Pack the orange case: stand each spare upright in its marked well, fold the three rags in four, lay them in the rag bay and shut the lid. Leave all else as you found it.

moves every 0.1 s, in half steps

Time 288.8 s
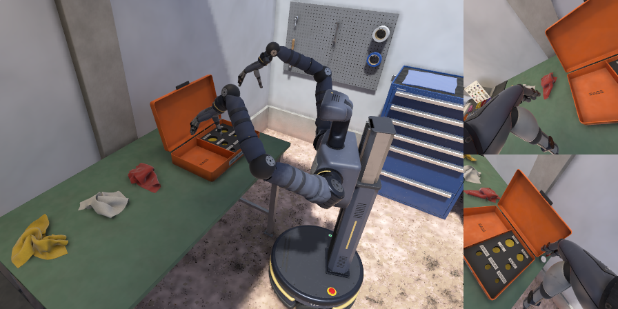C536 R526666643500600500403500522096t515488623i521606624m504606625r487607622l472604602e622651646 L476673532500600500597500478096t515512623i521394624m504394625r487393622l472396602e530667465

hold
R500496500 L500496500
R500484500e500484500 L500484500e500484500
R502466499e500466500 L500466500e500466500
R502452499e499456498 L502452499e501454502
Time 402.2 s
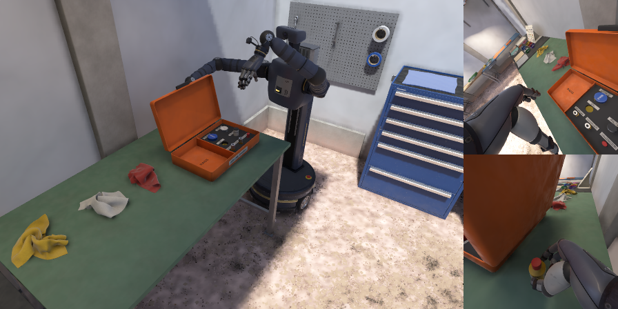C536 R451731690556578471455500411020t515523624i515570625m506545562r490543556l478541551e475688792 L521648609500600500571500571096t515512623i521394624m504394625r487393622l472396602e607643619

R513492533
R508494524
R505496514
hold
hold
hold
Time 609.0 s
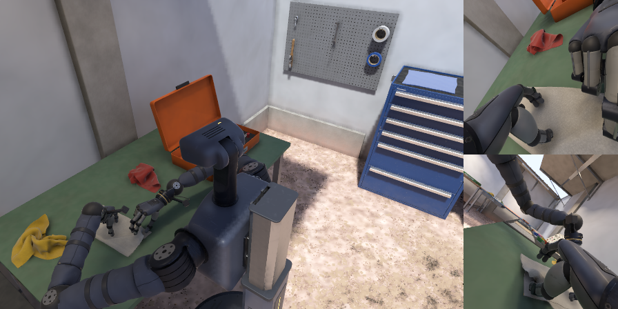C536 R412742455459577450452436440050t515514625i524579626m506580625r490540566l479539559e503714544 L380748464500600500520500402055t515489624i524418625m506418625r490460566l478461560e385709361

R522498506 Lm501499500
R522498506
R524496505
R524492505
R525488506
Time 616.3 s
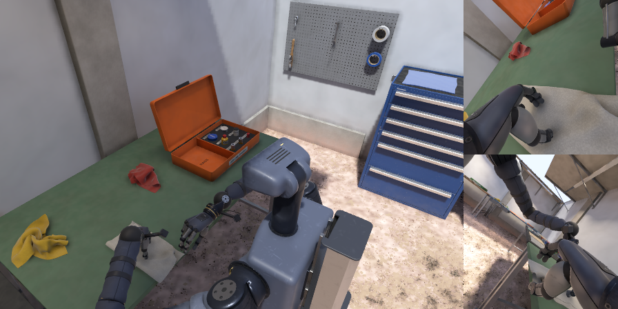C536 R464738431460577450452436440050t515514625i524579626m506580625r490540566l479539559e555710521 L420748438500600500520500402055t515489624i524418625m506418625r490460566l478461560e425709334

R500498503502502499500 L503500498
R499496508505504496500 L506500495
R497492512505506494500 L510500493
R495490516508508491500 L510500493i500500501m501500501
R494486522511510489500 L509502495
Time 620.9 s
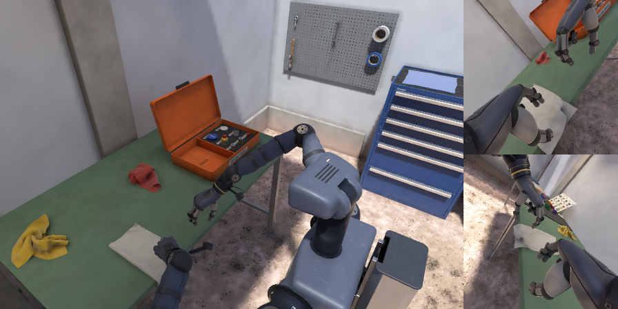C536 R474730458482598490414479454050t515514625i524579626m506580625r490540566l479539559e571658501 L450733418486596523550527418056t515489624i524418626m507418626r490460566l478461560e453711309

L506506495509494508500
L506510495513492510500
L508514497515490513500
L509518495518486517500
L511518494521484517500
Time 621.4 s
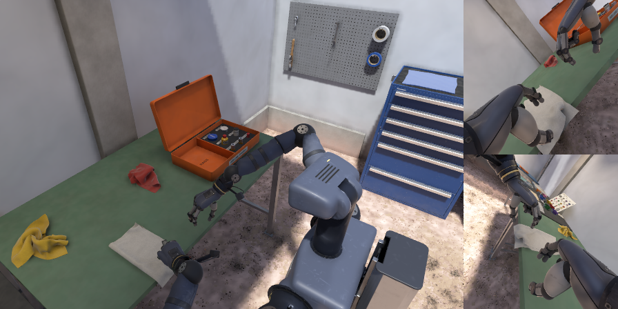C536 R474730458482598490414479454050t515514625i524579626m506580625r490540566l479539559e571658501 L451736417474591532553542426059t515490624i524416626m507416626r490460566l478461560e457718306

L511520494522484519500
L511520494522484519500
L511520494522484519500
L508518494522484519500
L509520495521484517500
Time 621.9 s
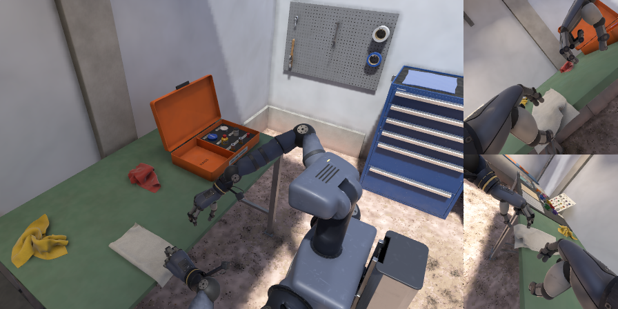C536 R474730458482598490414479454050t515514625i524579626m506580625r490540566l479539559e571658501 L453741416454577544554564445059t515490624i524416626m507416626r490460566l478461560e466731304

L503528498517484515500e531540504
L498538501514486515500e527536509
L494540502510486513500
L492536503506488508500
L488524507504492505500
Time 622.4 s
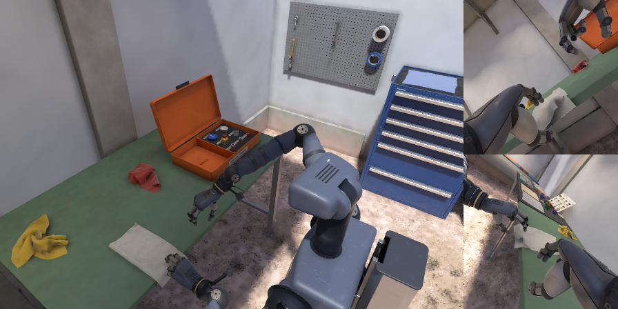C536 R474730458482598490414479454050t515514625i524579626m506580625r490540566l479539559e571658501 L452749416440566546553575460059t515490624i524416626m507416626r490460566l478461560e473740306

L486516511502494503500
L483508513
L478504514
L477502513
L480500513
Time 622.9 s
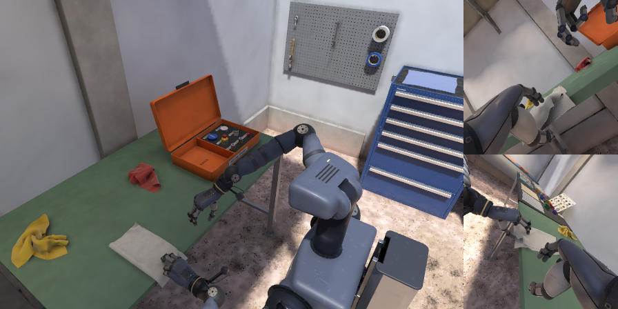C536 R474730458481598490414479454050t515514625i524579626m506580625r490540566l479539559e571658501 L447752420438565545552576462059t515490624i524416626m507416626r490460566l478461560e473742309

L481500512
L486500511
hold
L498500501
hold
hold
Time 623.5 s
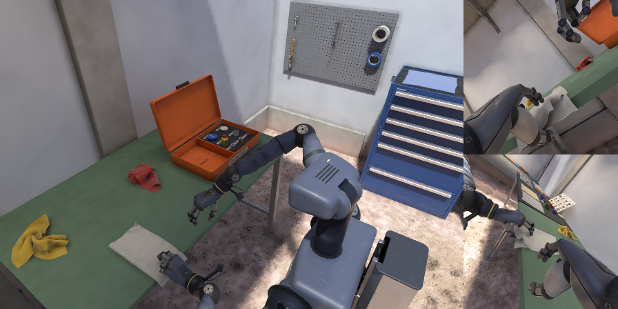C536 R474730458481598490414479454050t515514625i524579626m506580625r490540566l479539559e571658501 L444752422438565545553576462059t515490624i524416626m507416626r490460566l478461560e472742311

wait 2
L503498498t500494500i500504500m500505500
L505498496
L506496495i500504500m500505500
L506496495t500496500i500505500m500506500
L508496494t500496500i500506500m500505500
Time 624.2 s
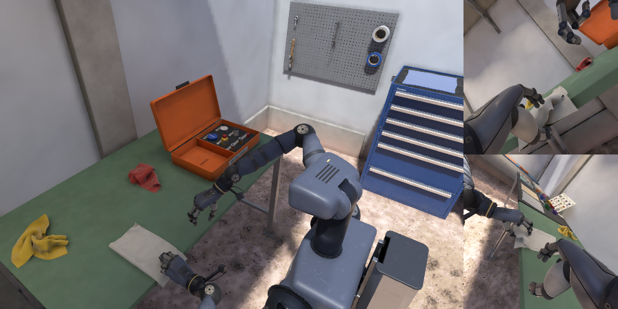C536 R474730458482598490414479454050t515514625i524579626m506580625r490540566l479539559e571658501 L445751421438565545553576462047t515484624i524421626m507422626r490460566l478461560e473742310

L509494495t500496500i500506500m500506500e496494498
L508494497t500496500i500506500m500506500
L505496496t500496500i500507500m500506500
L506498495t500496500i500507500m500506500
L506496495t500496500i500507500m500506500
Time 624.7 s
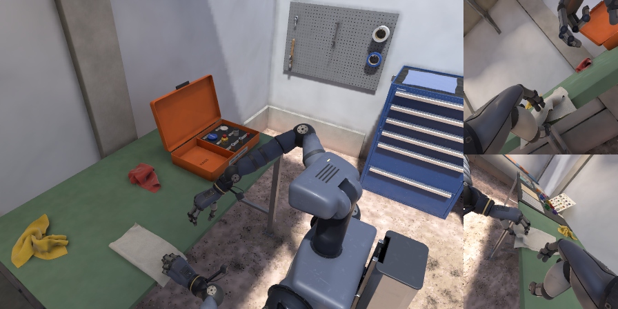C536 R474730458482598490414479454050t515514625i524579626m506580625r490540566l479539559e571658501 L447750420438565545553576462031t515478624i524432626m507432626r490460566l478461560e472741309

L505496496t500496500i500507500m500506500
L503496498t500495500i500507500m500506500
L503498498t500495500i500507500m500506500
Lt500495500i500507500m500506500
Lt500495500i500507500m500506500
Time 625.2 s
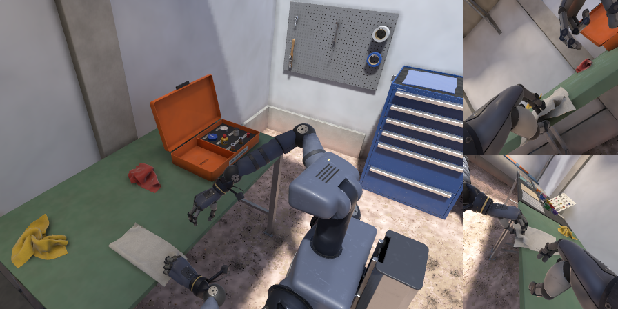C536 R474730458482598490414479454050t515514625i524579626m506580625r490540566l479539559e571658501 L448749419438565545553576462016t515472625i524442626m507441626r490460566l478461560e473741309

Lt500495500i500508499m500506500
Lt500495500i499508498m500506499
Lt500494500m500506499
Lt500494500m500506500
Lt500493500
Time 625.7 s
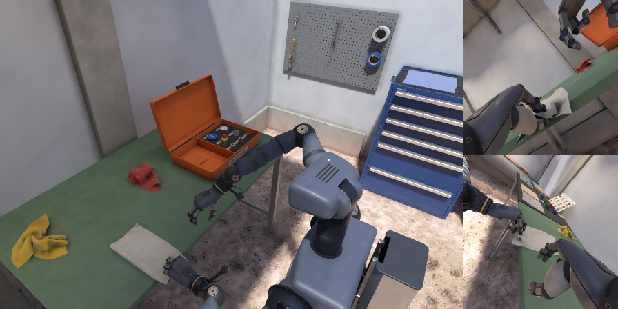C536 R474730458481598490414479454050t515514625i524579626m506580625r490540566l479539559e571658501 L448749419438565545553576462001t515466625i524451625m507449626r490460566l478461560e473741309

Lt500493499
Lt500490497i499503499m499506497
Lt501485496i498506498m498508496r500500497l501500498
Lt501485496
Lr500500497l501499497
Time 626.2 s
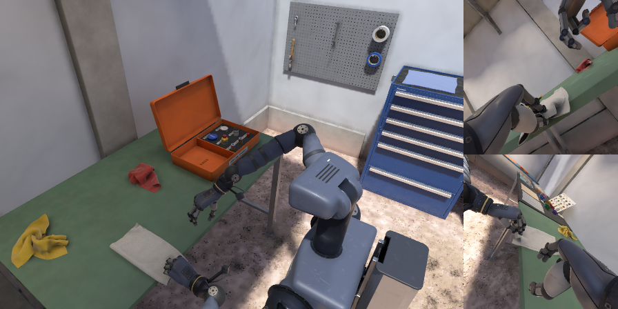C536 R474730458481598490414479454050t515514625i524579626m506580625r490540566l479539559e571658501 L448749419438565545552576462000t515465626i524451625m506449627r490460563l479461558e473741309

Lr500500497
L500498500r500500497l501500497
R497500502 L497490502499500498500r500500497l500500498
R494500505 L492480503498500497500r500500497l500500498
R490500507 L491468505496498495500m500508496r500499497l500500498
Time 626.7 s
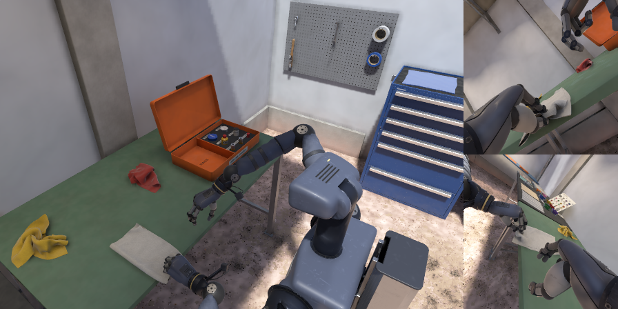C536 R473730459482598490414479454050t515514625i524579626m506580625r490540566l479539559e571658501 L447747419439566544554575462000t515465626i524451625m506450627r490460559l479460554e472741309

R488498507500498500500 L492460506494498492500l500499498
R485498509 L487458510493498490500l500499498
R483500511498498501500 L484458512493498490500r499499499
R481500512 L480462513491498489500l500499499e471476528
R481500515 L477464515490500487500r500499499
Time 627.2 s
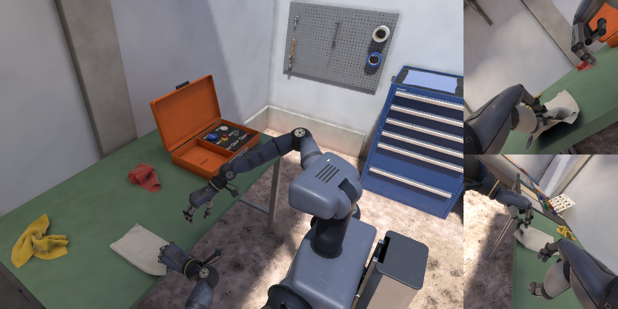C536 R468730462481598489415478453050t515514625i524579626m506580625r490540566l479539559e569663502 L443737422445574538561567457000t515465626i524451625m507450627r490458557l478459551e466736315

R481498512501498502500 L473466518492500486500r500499499l500499499
R481498512 L473468518492498486500r500499499
R481498512498498501500 L473468518490498487500
R481500512 L472468519490498487500
R483500513 L470470520492500486500
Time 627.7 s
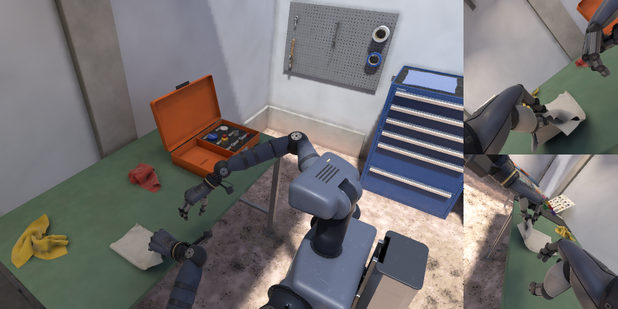C536 R463730465481597488415478451050t515514625i524579626m506580625r490540566l479539559e566667503 L436728427454584530569555453000t515465626i524451625m507450627r490457556l478458551e460730325

R481498512501498502500 L470474520492500486500
R481498512 L467478520489500486500
R481500512 L464480522488500484500e480466536
R483500513498498501500 L464482525491500485500e482466536
R481498512 L464482525491498485500
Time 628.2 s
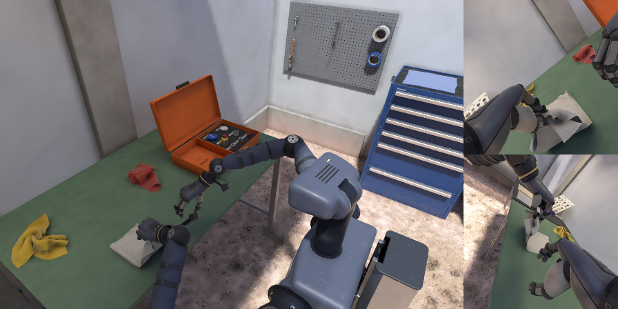C536 R458730468480597488417477450050t515514625i524579626m506580625r490540566l479539559e563671503 L427723433467592522576540449000t515465626i524451625m507450627r490457556l478458551e455722334

R481498512 L465486524491500485500
R481498512e484504495 L465490524491500485500
R481500512500498500500e485502494 L463500524490500487500
R481498512e486508495 L463506524491500489500
R483500511e488514497 L464512522491500489500
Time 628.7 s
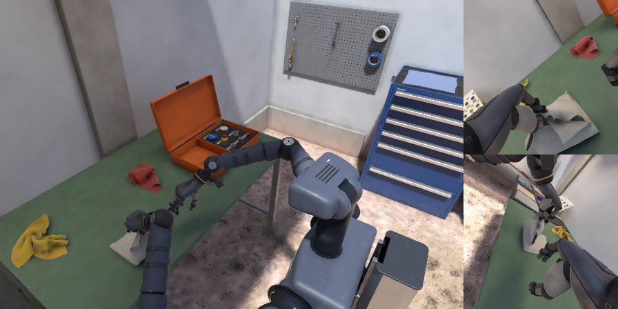C536 R453729471480597487417477449050t515514625i524579626m506580625r490540566l479539559e559673501 L418723439479597513580525446000t515465626i524451625m507450627r490457556l478458551e453716344

R486500511500498503500e490508497 L465512524494500489500
R489500509e492502496 L467512523494500489500
R490498507e493506498 L470512520493500490500
R492498503 L477508515495500494500
R495500504 L485506509498500497500
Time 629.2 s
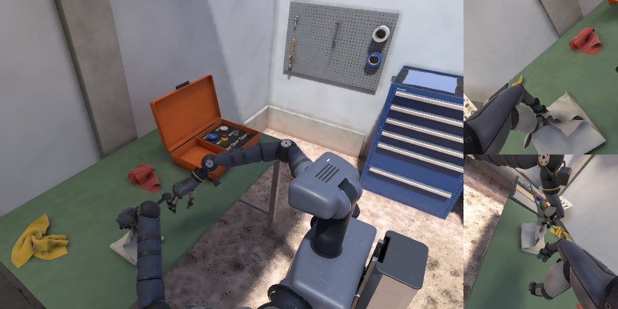C536 R451729473479597487418476448050t515514625i524579626m506580625r490540566l479539559e557675501 L411726444488599508582514444000t515465626i524451625m507450627r490457556l478458551e453711352

R498500501 L494502505
hold
hold
hold
L499500498
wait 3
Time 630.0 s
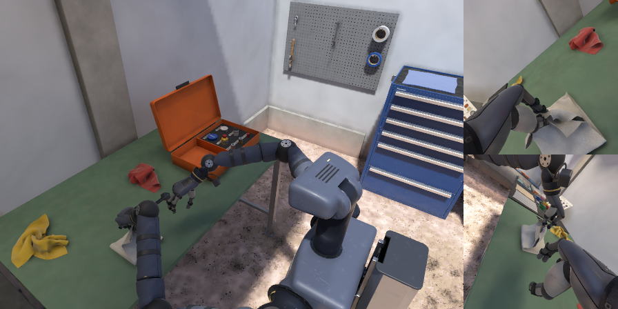C536 R450729474479597487418476448050t515514625i524579626m506580625r490540566l479539559e557675501 L410727444488599508582514444000t515465626i524451625m507450627r490457556l478458551e453711353

L494506505499500498500
L486514511498500497500
L481518515498500494500
L478520517498500494500
L475522517496498495500
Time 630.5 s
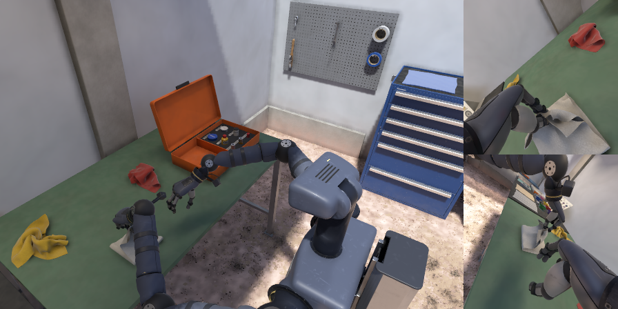C536 R450729474479597487418476448050t515514625i524579626m506580625r490540566l479539559e557675501 L406730447492599506582510444000t515465626i524451625m507450627r490457556l478458551e454710357

L475522517496500495500
L478522517496500495500
L479526516496500495500
L483528513498500497500
L485530509498500497500
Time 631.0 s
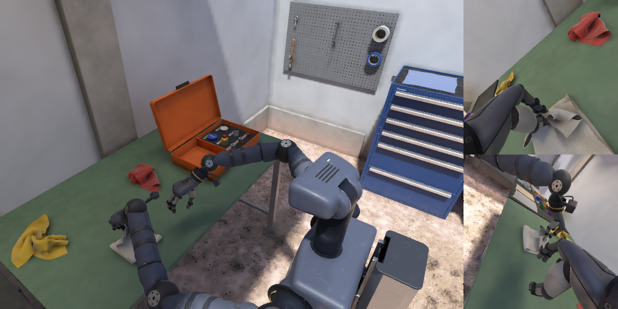C536 R450729474479597487418476448050t515514625i524579626m506580625r490540566l479539559e557675501 L401737451497600502583504444000t515465626i524451625m507450627r490457556l478458551e456707365

L488532507498500497500
L489532506498498497500
L492528506498500497500
L494518505499500498500
L497508502
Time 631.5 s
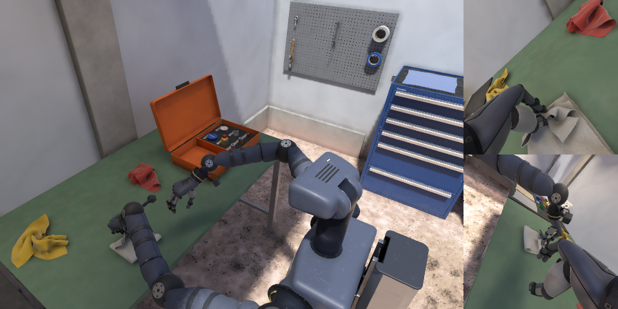C536 R450729474479597487418476448050t515514625i524579626m506580625r490540566l479539559e557675501 L398745453500600500583500444000t515465626i524451625m507450627r490457556l478458551e459707370

L500502500
hold
hold
hold
L503502498501500502500
L505502496504500505500t501494497i500497500m499499498r500501502l500501501
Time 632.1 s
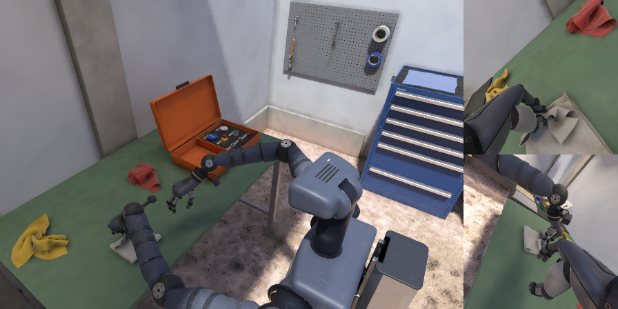C536 R450729474479597487418475448050t515514625i524579626m506580625r490540566l479539559e557675501 L398745453499600500583501444000t515465626i524451625m507450627r490457556l478458551e459707369

L502502496505500506500t500509499i502483502m500483499r500502506l501502505
L497500500505500506500t500520499i501475501m499476500l500501505
L495500504505500506500t500521499i500479499m499479499l501501507
L496498505505500506500t500513499i499484498m499486499r500500502
L495498504505500506500m500493499r500500502l501501503
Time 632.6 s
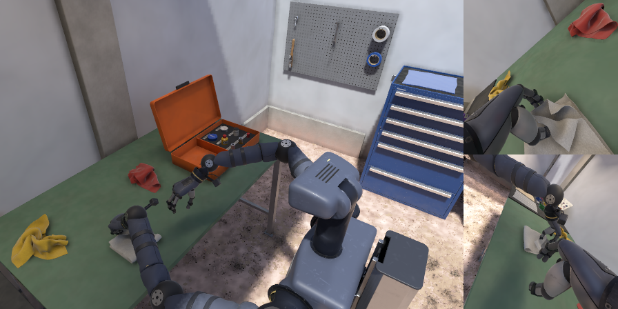C536 R450729474479597487418476448050t515514625i524579626m506580625r490540566l479539559e557675501 L397745453493600505583508445045t515484624i524425626m506424625r490459562l479461559e458711366

L492498503505500506500r500500502
L492498503503500508500r500500502
L494498505505500509500r500500502
L494498505506500508500r500500502
L492500503505500506500
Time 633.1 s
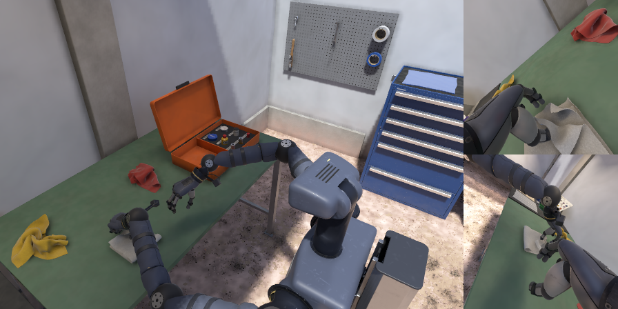C536 R450729474479597487418475448050t515514625i524579626m506580625r490540566l479539559e557675501 L395745455486599509582517445050t515486624i524421625m506420625r490460565l479461560e458712365

L491498505505500506500
L492498506505500506500
L492498506505500506500
L492498506505500506500
L491496505505500509500
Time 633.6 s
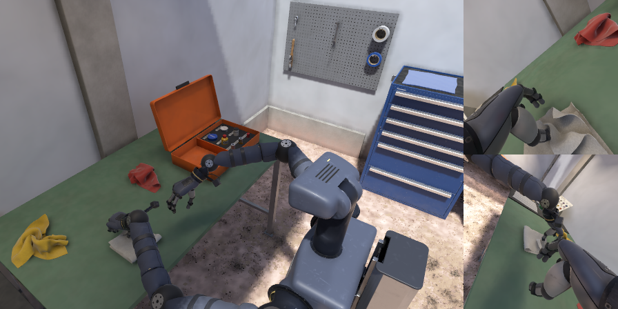C536 R450729474479597487418476448050t515514625i524579626m506580625r490540566l479539559e557675501 L393744456481597514581524446050t515486624i524421625m506420625r490460566l479461560e458713365

L491496505505500509500
L492496506505500506500
L492498506505500506500
L495498504
hold
